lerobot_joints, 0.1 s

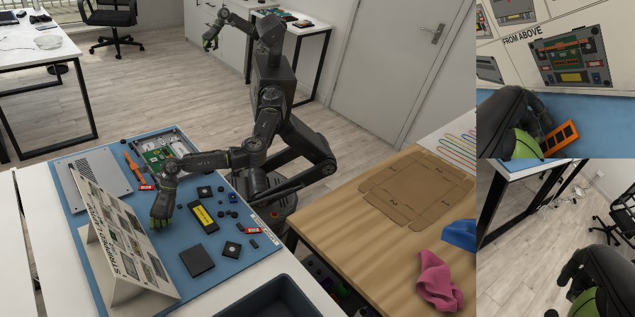R joints 93 106 -66 103 119 -87 -37, 303 -477 207, 0 0 -100, 76 64 0, 17, tips 17 24 107, 17 70 108, 7 43 74, -10 40 66, -21 39 59. L joints 72 71 -78 67 51 -72 75, 492 652 6, 0 0 -100, -31 -95 0, 18, tips 17 -24 107, 17 -70 108, 7 -43 74, -10 -40 66, -21 -39 59. Torso joints 258. Base. Camera 333 1417 954, -10 -76 -64, -99 7 7
{"right_j1.pos": 92.6, "right_j2.pos": 105.6, "right_j3.pos": -65.8, "right_j4.pos": 102.9, "right_j5.pos": 119.4, "right_j6.pos": -86.9, "right_j7.pos": -36.7, "right_grip.pos": 18, "right_thumb_x.pos": 17.0, "right_thumb_y.pos": 24.4, "right_thumb_z.pos": 106.6, "right_index_x.pos": 16.9, "right_index_y.pos": 69.5, "right_index_z.pos": 107.7, "right_middle_x.pos": 6.5, "right_middle_y.pos": 43.4, "right_middle_z.pos": 74.4, "right_ring_x.pos": -9.6, "right_ring_y.pos": 40.0, "right_ring_z.pos": 65.5, "right_little_x.pos": -21.4, "right_little_y.pos": 39.2, "right_little_z.pos": 59.3, "left_j1.pos": 72.5, "left_j2.pos": 71.1, "left_j3.pos": -77.6, "left_j4.pos": 66.8, "left_j5.pos": 50.6, "left_j6.pos": -71.7, "left_j7.pos": 75.2, "left_grip.pos": 18, "left_thumb_x.pos": 17.0, "left_thumb_y.pos": -24.0, "left_thumb_z.pos": 106.5, "left_index_x.pos": 16.9, "left_index_y.pos": -69.8, "left_index_z.pos": 107.7, "left_middle_x.pos": 6.6, "left_middle_y.pos": -43.5, "left_middle_z.pos": 73.8, "left_ring_x.pos": -9.7, "left_ring_y.pos": -40.4, "left_ring_z.pos": 66.2, "left_little_x.pos": -21.2, "left_little_y.pos": -39.2, "left_little_z.pos": 59.3, "t1.pos": 257.8, "forward.pos": 0.0, "left.pos": 0.0, "turn_left.pos": 0.0}

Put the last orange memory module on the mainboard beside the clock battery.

{"right_j1.pos": 92.6, "right_j2.pos": 105.6, "right_j3.pos": -65.8, "right_j4.pos": 102.9, "right_j5.pos": 119.4, "right_j6.pos": -86.9, "right_j7.pos": -36.7, "right_grip.pos": 18, "right_thumb_x.pos": 16.6, "right_thumb_y.pos": 24.2, "right_thumb_z.pos": 107.2, "right_index_x.pos": 17.7, "right_index_y.pos": 68.9, "right_index_z.pos": 107.8, "right_middle_x.pos": 6.5, "right_middle_y.pos": 43.3, "right_middle_z.pos": 73.6, "right_ring_x.pos": -9.7, "right_ring_y.pos": 40.0, "right_ring_z.pos": 64.9, "right_little_x.pos": -20.8, "right_little_y.pos": 39.3, "right_little_z.pos": 58.6, "left_j1.pos": 72.4, "left_j2.pos": 70.9, "left_j3.pos": -77.5, "left_j4.pos": 66.3, "left_j5.pos": 51.1, "left_j6.pos": -71.6, "left_j7.pos": 74.8, "left_grip.pos": 18, "left_thumb_x.pos": 16.7, "left_thumb_y.pos": -24.1, "left_thumb_z.pos": 107.1, "left_index_x.pos": 16.5, "left_index_y.pos": -69.8, "left_index_z.pos": 107.6, "left_middle_x.pos": 6.6, "left_middle_y.pos": -43.5, "left_middle_z.pos": 73.9, "left_ring_x.pos": -9.8, "left_ring_y.pos": -40.4, "left_ring_z.pos": 66.3, "left_little_x.pos": -20.7, "left_little_y.pos": -38.8, "left_little_z.pos": 59.1, "t1.pos": 257.8, "forward.pos": 0.0, "left.pos": 0.0, "turn_left.pos": 0.0}
